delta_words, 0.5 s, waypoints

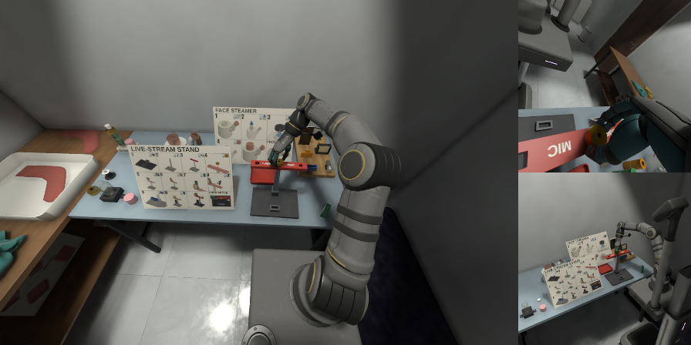R 77 491 446, -2 100 0, -83 -2 -56, 30, tips 13 18 105, 20 60 106, 6 60 106. Base. Head 2 52. Camera 1543, 0 78 62, 100 0 0

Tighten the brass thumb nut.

R right 1 down 2 ccw 7 tipright 1 close 22t503528490i498485496m499486494 B500500500 E499499
